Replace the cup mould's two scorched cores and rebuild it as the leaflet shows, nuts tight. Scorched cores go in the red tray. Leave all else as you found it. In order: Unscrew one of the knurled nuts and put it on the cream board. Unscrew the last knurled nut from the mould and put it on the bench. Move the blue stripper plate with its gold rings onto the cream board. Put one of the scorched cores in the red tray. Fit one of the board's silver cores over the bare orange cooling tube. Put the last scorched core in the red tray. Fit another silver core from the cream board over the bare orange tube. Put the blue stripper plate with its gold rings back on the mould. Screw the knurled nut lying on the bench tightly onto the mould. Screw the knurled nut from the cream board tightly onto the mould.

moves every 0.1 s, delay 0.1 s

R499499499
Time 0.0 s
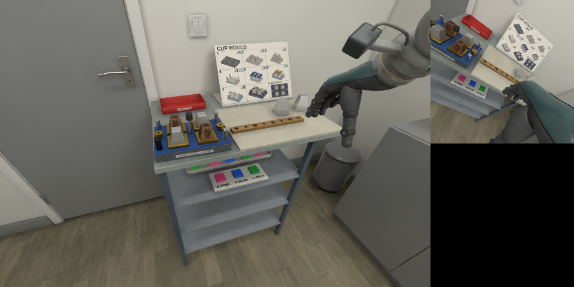C537 R557549331500600500487500599096t515488623i521606624m504606625r487607622l472604602e611516243 E492537

R499498499
R499495499e501498500
R499490499e502493500
R499485499e502488500
R499482499e502484500
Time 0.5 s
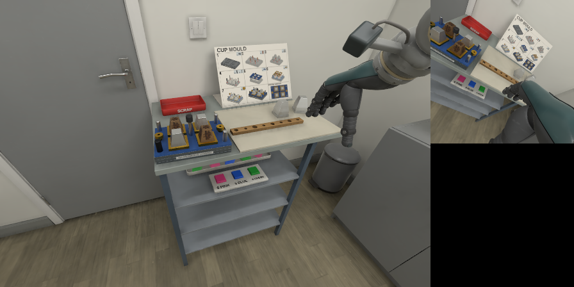C537 R557548331500600500487500599096t515488623i521606624m504606625r487607622l472604602e611517243 E492537

R499478499e501481500
R499474498e500479499
R499474498e500479499
R499475499e501480500
R499478499e501481501
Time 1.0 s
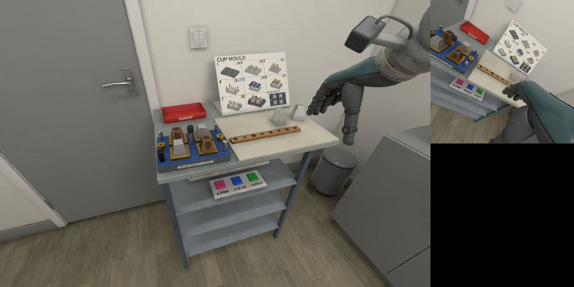C537 R557547331500600500487500599096t515488623i521606624m504606625r487607622l472604602e610517243 E492537

R499479499e502482500
R499479499e502482500
R499477499e501481500
R498479499e501482500
R498480498e502483500
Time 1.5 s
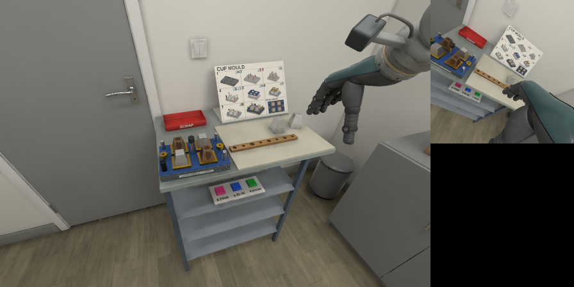C537 R557547331500600500487500599096t515488623i521606624m504606625r487607622l472604602e610517243 E492537

R499479499e502482500
R499477499e501481499
R499480499e501483499
R499482498e502485500
R499480498e502483500
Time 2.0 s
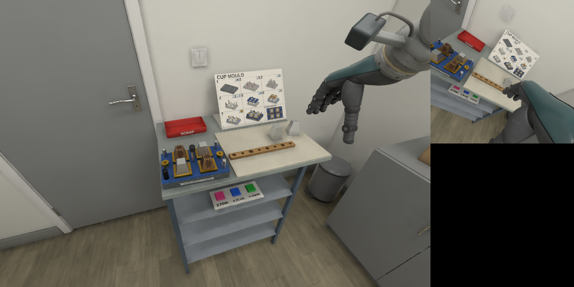C537 R557547331500600500487500599096t515488623i521606624m504606625r487607622l472604602e610516243 E492537

R499478499e502481500
R499478499e502481500
R499477499e501481500
R499480499e502483500
R498480499e502483500
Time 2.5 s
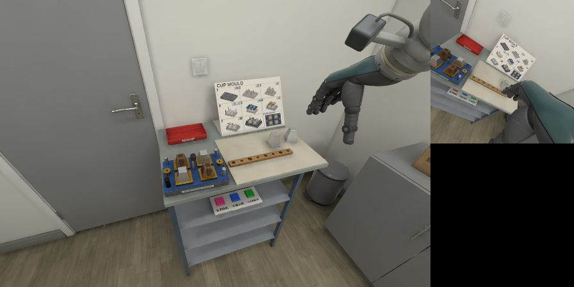C537 R557547331500600500487500599096t515488623i521606624m504606625r487607622l472604602e610516243 E492537

R498480498e502482500
R499477498e501481499
R499478498e502482499
R499480499e502483500
R499483499e503484500
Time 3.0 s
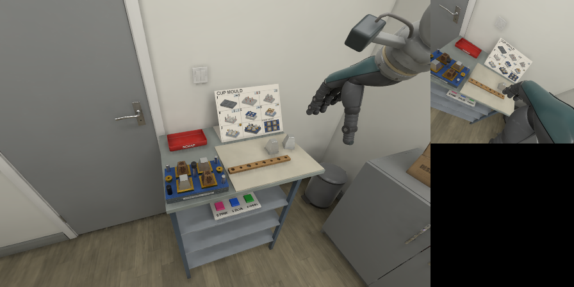C537 R557547331500600500487500599096t515488623i521606624m504606625r487607622l472604602e610517243 E492537

R499486499e503486500
R498490499e503492500
Re502499500
R499498498
hold
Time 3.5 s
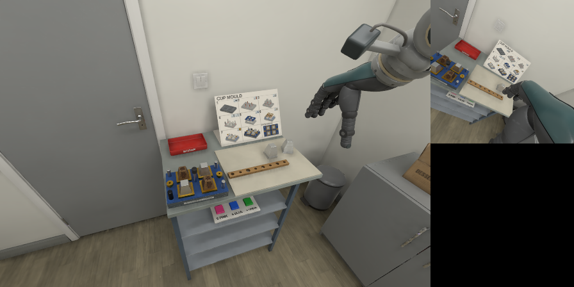C537 R556549331500600499487501599096t515488623i521606624m504606625r487607622l472604602e611516243 E492537

hold
hold
B501499501
B505496503
B511490508
B517483513
